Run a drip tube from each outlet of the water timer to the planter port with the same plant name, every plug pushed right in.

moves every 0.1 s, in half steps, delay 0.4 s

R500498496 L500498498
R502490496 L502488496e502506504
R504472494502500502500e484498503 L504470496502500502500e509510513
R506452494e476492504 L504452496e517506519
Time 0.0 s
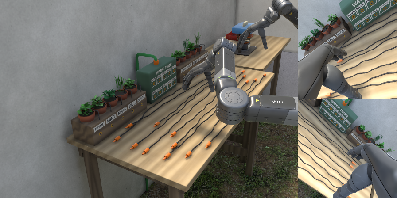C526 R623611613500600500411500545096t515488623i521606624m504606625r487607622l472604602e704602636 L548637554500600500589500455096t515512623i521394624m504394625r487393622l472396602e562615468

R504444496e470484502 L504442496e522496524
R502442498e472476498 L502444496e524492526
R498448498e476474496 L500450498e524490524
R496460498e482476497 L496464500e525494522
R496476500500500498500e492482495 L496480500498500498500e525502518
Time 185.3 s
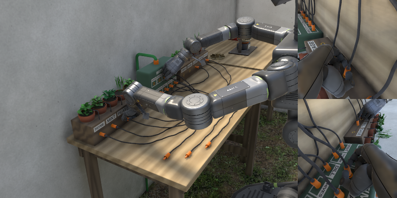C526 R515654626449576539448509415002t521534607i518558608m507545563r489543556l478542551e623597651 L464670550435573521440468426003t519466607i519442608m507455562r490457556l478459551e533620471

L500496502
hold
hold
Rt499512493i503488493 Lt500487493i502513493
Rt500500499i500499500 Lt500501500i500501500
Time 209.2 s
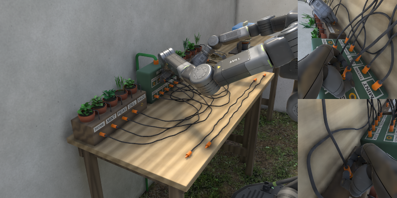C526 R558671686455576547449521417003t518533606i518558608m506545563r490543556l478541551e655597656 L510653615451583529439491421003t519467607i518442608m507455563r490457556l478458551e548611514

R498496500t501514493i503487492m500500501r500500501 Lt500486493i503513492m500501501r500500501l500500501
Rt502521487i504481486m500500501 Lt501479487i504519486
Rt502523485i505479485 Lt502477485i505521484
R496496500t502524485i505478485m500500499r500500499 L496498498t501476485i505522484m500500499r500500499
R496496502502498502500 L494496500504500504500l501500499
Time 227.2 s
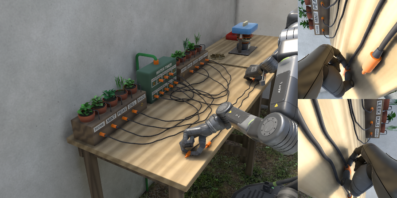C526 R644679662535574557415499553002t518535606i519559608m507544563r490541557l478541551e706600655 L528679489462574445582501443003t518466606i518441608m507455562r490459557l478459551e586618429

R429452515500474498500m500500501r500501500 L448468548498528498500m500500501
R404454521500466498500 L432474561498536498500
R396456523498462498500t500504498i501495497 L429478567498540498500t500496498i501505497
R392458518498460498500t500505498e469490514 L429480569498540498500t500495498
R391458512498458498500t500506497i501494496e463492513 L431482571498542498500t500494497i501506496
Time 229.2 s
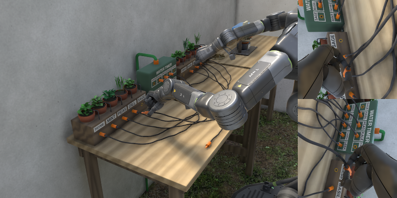C526 R559645648475575561412507454003t518534606i519558608m507545562r490543556l478542551e661593660 L489659545434575501491493401003t518466606i518442608m507455562r490457556l478458551e552608454

R424490416498476498500t501505498 L513494547500526498500
R426490415500478498500i501495497 L513494541498522500500
R428492411500478500500t501504498 L514494533498518500500
R428492409500478500500m500500501 L512496523500512500500
R430494415498478500500t500505498i501494497 L509498519500508500500
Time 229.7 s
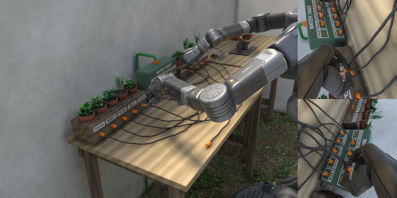C526 R537642628462576553425508435003t517534606i518559608m507545562r490543556l478542551e639591652 L490658558437576515468493406003t518466606i519442608m507455563r490457556l478458551e547608463

R433506429498480500500i501495497 L509510539500516500500
R438522445500484500500i501494497 L508520561498526498500
R446538472500490500500t500507497i501493496 L499536564498524498500
R456548495t501508497i502492496m500500499 L486544549498514500500
R469550512500498502500t501509496i502491495 L482550531r500500501
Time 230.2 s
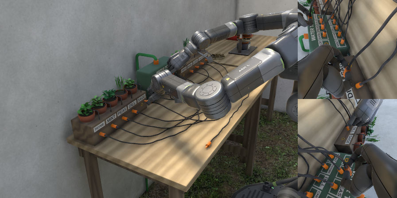C526 R519641608455577546437509423003t518534606i518558608m507545563r490543556l478542551e624590641 L492658565439576522457492410003t518466606i519442608m507455563r490457556l478458551e546608467

R479542513 L480542521t500496499
R489524511t501508496i501492495 L489526507
Rt501505498i501494497 L498508502
Rt500504498i500495497
Rm500500501
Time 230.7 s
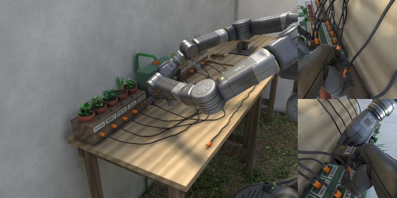C526 R506651602452577542444509418002t517534606i519558608m507545563r490543556l478542551e613594627 L490667578444577530444491418003t518466606i519442608m507455563r490457556l478458551e545613483

Rr500500501
hold
hold
R506496498 L504496500
L506494500
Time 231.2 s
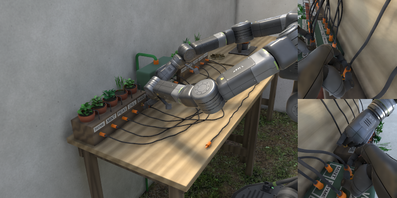C526 R504654603451577542444509418003t517534606i518558608m507545563r490543556l478542551e612596624 L488671579444577530444491417003t518467607i519442608m507455563r490457557l478458551e546614487

R506496500
hold
hold
hold
R502496502496500494500 L500498502498502498500
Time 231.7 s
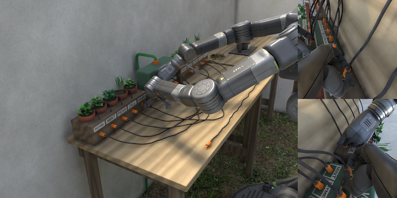C526 R504654603451577542444509418003t517534606i518558608m507545563r490543557l478542551e613596625 L488670579444577530444491417003t518467607i519442608m507455563r490457557l478458551e546614486

R500496504493500487500e485488483 L498496504496504494500
R496496504491500487500 L496494506496504494500
R496498504493502489500 L496494506
R498498504494502494500 L496496506
R498496506 L496496504
R495496508 L496496504
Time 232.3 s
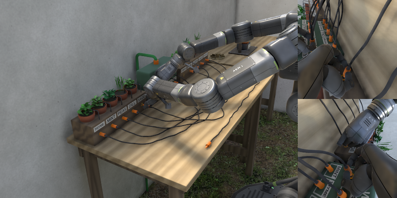C526 R504654603454579540444509417003t517534606i518558608m507545563r490543557l478542551e611595623 L488671579445578530443491418003t518467607i519442608m507455563r490457557l478458551e546614488

R496496506 L498496506
R498496504 L498496504
Rt500505498i501494497 Lt500495498
Rt500506498r500500499 Lt500494498i501506497r500500499
Rt500507497i501493496 Lt500493497i501507496
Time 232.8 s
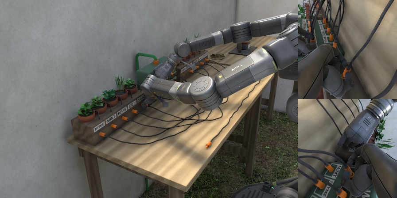C526 R502654604459583537444509418003t517534606i518558608m507545563r490543557l478542551e609595619 L487671580447579530442492419003t518467607i519442608m507455563r490457557l478458551e545613491

Rt501508496i502492495 Lt500492497i501508496
Rt502514493i503486492r500500501 Lt501486493i503513492r499500501
Rt502522487i504480486 Lt502479487i504519486m500500501
R502498504t503523486i505479485r499500500 L498496502t503477485i505521484
R500498506t503524485i505478485r500500499 Li505522484m500500499r500500499
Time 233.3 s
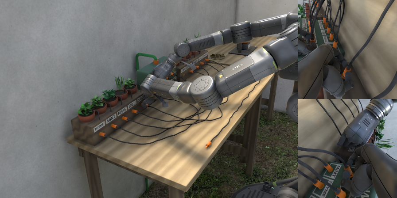C526 R502654604458583537444509418003t517534606i518558608m507545563r490543556l478542551e609595618 L486670581447579530442492419003t518466607i518442608m507455563r490457556l478458551e545613492

R497498508504498504500i505478484 L496496504502502502500
R495498510507496513500 L494496506504504506500
R493496514511496517500m500500499 L491496507507504511500t502477485
R491496517511496517500 L489494507507504511500
R491494517509496513500 L490494505
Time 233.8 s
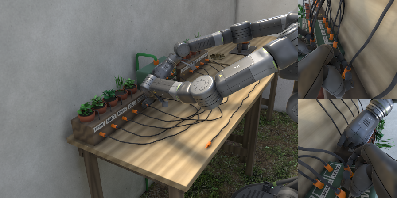C526 R502654604458583537444509417002t518534606i518558608m507545563r490543557l478542551e608595618 L486670581447579530442492419003t518466606i519442608m507455564r490457557l478458551e545613492

L492494505502502504500
L494494504
R499496512 L498496502
R501496510 L498496500
Rt498522484
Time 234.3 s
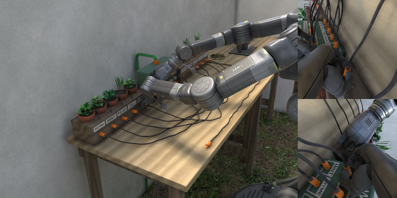C526 R500654606448575541447509416002t521535607i518558608m507545562r490543556l478542551e610597621 L485670582444575535440492421002t520466607i519442608m507455563r490457556l478458551e546615492

hold
hold
Rt499512493i503488493 Lt499487493i502512493
Rt500499500i500499500 Lt500500499i500501500
Ri499501500 Lt500501500i500499500
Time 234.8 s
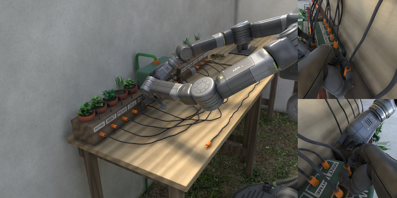C526 R500654606447574541447509416002t521535607i518558608m507545562r490543556l478542551e610597621 L485670582444575535439491421002t521466607i519442608m507455563r490457556l478458551e546615492

Rt500498500i497502500 Lt500502500i500498500
Rt500498500i499502500 Lt500503500i500498500
Rt500497501i499503500 Lt500503500i500498500
R502496506498502500500t500496500i499503499 Li500497500
Rt500498500i499502500
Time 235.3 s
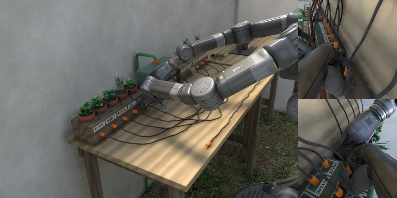C526 R500653606447574541447509416004t521534607i519560608m507545562r490543556l478542551e611596621 L485670582443574535439491421004t521467607i518441608m507455563r490457556l478458551e546615492

Lt498500500i499498500m500501505r500501502l501502502
Lm500501506r500502506l500501503
R504496504 L506498498t498500500m500500506r500501504l501502506
R510498499 L510500495500498500500m500500506
R515498493500504500500 L515502493t499500500m500500505r500500502l500500503
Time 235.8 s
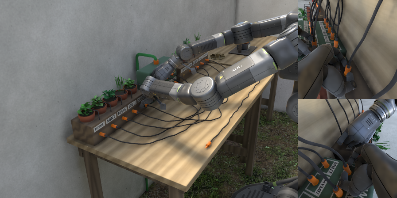C526 R500653606446574541447509416009t521530607i518563608m507545562r490543556l479542551e611597622 L484670582443574535440491421009t521470607i518437608m507455563r490457556l478458551e546615492

R519500487 L517500493502498500500l500500502e501498480
R521500485498504500500 L517498493502498500500m500500502r500500502l500500502
R521498487t498500500i500501500m500499505r500500503l501498502e505492512 L515500491500496500500r500500502
R515498489500502500500i500501499m500499506r500499504l501498503 L514502495r500500502
R508496495t497500499m500500507r500498507l500498505
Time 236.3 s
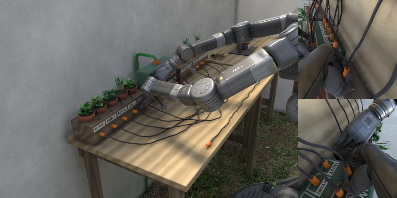C526 R501654606447574542446509416009t521530607i518563608m507545562r490543556l478542551e611596623 L485670581443575535440491420009t518470607i518436608m507456572r490459562l479461557e546615490

Rm500500506 Lr500501501
Rm500500505r499501503 Lr500501501
Rr500500502l501500502
Rt499502500i500498500m500500502r500499503l501500503 L504496500t499497500i500503500
R506498502t500505500i501495500r500499502 L504494500t500495500i501505500
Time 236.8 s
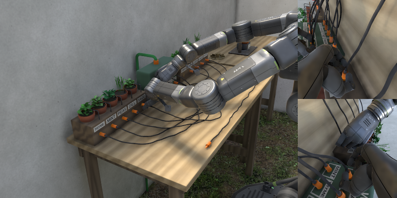C526 R504654603448574543444509417009t519530606i518564607m507544569r490541562l478539555e613595626 L488671580442574534442492419009t518470607i518436608m507456574r490459565l478461559e546615486

R506498506 L502492498i501505500
Rt500503500i500495500 Lt500497500i501505500
Ri500495500 Li501505500
Rt500501500 L502498502t500498500i500505500
Rt500502500 Lt500498500i500505500
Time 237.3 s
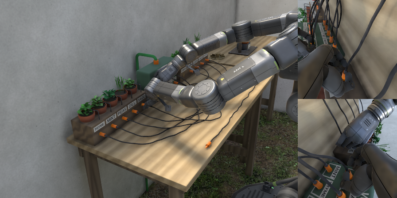C526 R504654603448574543444509417006t517532606i518562608m507544574r490540566l479539559e613595626 L488671580442575534442492419005t517468607i518439608m507456574r490460566l478461559e546615486

R502498500t500503500i500501500 Lt500500499i500502499
R500498500t500503500 L500498502t500495497i501506496m500500498r500500499l501500499
R498500502t500498500i500499500 L496498504t501490494i502510493m500500497r500500497l501500497
R494500506t500502498i501495498m500500499r500500499 L492498505t501489494i502511493m500500497
R491498509t501506496i502491496m500500497r500500497l500500498 L487496509m500500497r500500497l501500497
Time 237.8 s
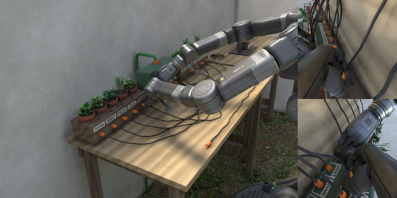C526 R504654603448574543444509417000t518536606i518557608m507544574r490540566l479539559e613595626 L488671580443575534442492419000t518464607i519446609m507456574r490460566l478461559e546615486

R489496515t501510495i502490494 L485494513i500510495m500500497r500500497
R484496521m500500497r500500497l501500497 L481492517m500500497l500500498
R482496527m500500497r500500497 L477490520m500500497r500500497l500500498
R482498529m500500497r500500497l501501498 L473488520
R484502525m500500497r500500497l500500498 L473490518m500500497r500499497l500499498
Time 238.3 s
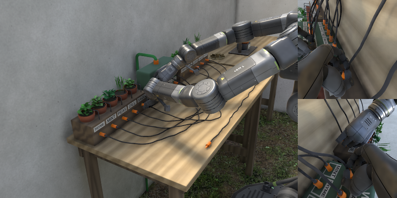C526 R503654604448574543445509417000t519536606i520556607m507544572r490540564l479539558e612595624 L487671580443575534442492419000t519463605i521447607m507456570r490460562l479461556e546615489

hold
Rm500500497r500501497l500500498 Lm500500497l500499498
hold
Ri501491497m500500497r500501498l500501498 Lm500499498r500499499l500499499
hold
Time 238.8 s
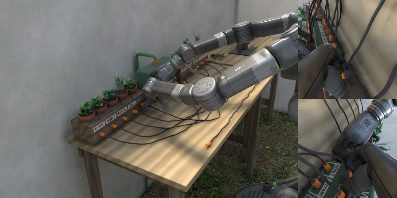C526 R502654604448574542445508417000t521536605i519555606m507544568r490540560l479540555e611596622 L486671581443575533441492420000t519463604i519447606m507456566r490460558l479460553e546615492

R490498523t498509496i501492497 L481488513t500492498i502508497m500499501r500499500
R495498516t497502499i500499500m500500504r500500503l500500502 L487492507t499498500i500500499m500501505r500500503l500501501
R499498508t497495501i499507502m500500506r500499504l500499505 L498496504t498506502i498491501m500502508r499499506l501502505
R504496500t497492502i499510502m499500506r500499507 L508500499t497509504i496488501m499500506r500501507l501502508
R506496496t497491504i498511503 L510500499t497510504i497488502m499500506r500501504
Rt498494501m500500505r500501503l500500502 Lt497508502i498494501m500500505r500500502
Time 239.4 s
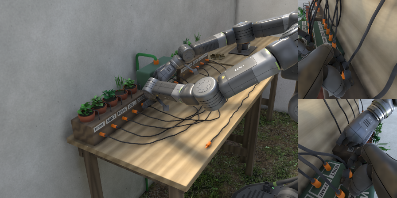C526 R502654604448574542445509417000t521536605i519555605m507544564r490541557l478540552e611596622 L486671581443575534441492419000t521463604i523447606m507455563r490458557l478458551e546615492

R511488493t499499499i499501500m500500504r500500502 L510490497t499502500m500500503r500500502
R517470489i500499500l501500502 L515476493t500499499i500501500
R521456489t500501500 L517466489
R525452490500502500500e510470527 L517462489
R540460499500508500500 L521460487500496500500
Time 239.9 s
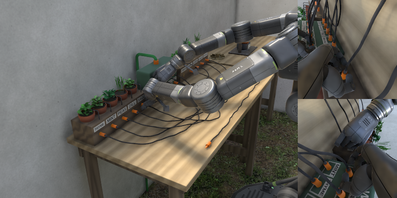C526 R502654605448574543444509417012t517528608i517567608m506544571r490540565l478539557e612595624 L486672581442574534442492419013t517473607i518434608m506457573r490459564l479461559e546615489

R561472512500518500500 L525462482500490500500
R582486528500528500500 L530468472500484502500
R592498537498536502500 L534476468502476502500
R597506543498540504500 L537486464502470500500
R597510545500540504500 L537492464502468498500e512498451
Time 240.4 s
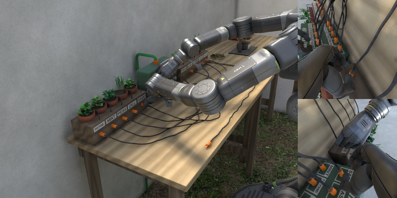C526 R507645602449574544443509418011t517528607i517566608m506544574r490540566l479539559e615590631 L490665578442574533442492419012t517472606i518434608m506456574r490459565l479461559e546613482

R595510545500540502500 L535496464502468500500
R595512545500540502500 L535496464502468500500
R595510545500540502500e554520526 L533496464502468500500
R597512545500540500500 L532494466502468500500
R595512545500540500500 L532494466502468502500
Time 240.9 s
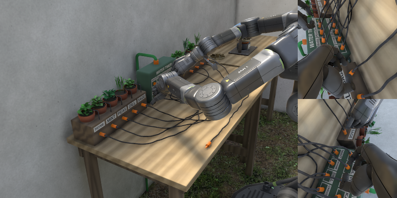C526 R530645611462573556422507438011t517528607i517566608m506544574r490540566l479539559e630596644 L498660570436574521460492409012t517472606i518434608m506456574r490459565l479461559e547611468

R597514547500540500500 L531496464502466502500
R597512547500540502500 L531496464502466502500
R595512547500540502500e551512514 L530496466502468500500
R593512547500540502500e549508514 L532494466502468500500
R595512547500540500500e551506514 L533496464502468500500
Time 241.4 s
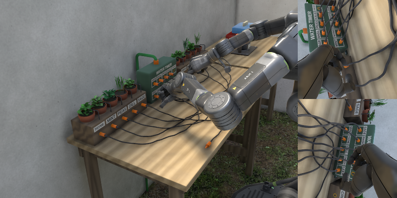C526 R557649624484573566404505471011t517528607i517566608m506544574r490540566l479539559e648603652 L506659559432573503489494401012t517472606i518434608m506456574r490459565l479461559e555618459

R595512545500540500500e553508510 L531496464500468500500
R593510547502540500500e555504510 L531494464500468502500
R595512547500540502500 L531494464502468502500
R593512547500538502500 L530496466502468500500
R595510547500538502500 L531498464502468500500
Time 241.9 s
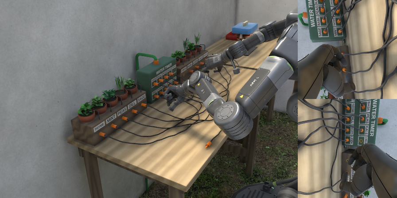C526 R579652635503574568400503502011t517528607i517566608m506544574r490540566l479539559e659605655 L513659551433573487515496401012t517472606i518434608m506456574r490459565l479461559e561623456

R595510549500538500500 L531498464500468500500
R595512549500538500500 L529498462500468500500
R593514547500532500500e564478507 L529496464500468500500
R589516544500526500500 L531500460500468502500
R583516542500520500500 L535502456500468502500
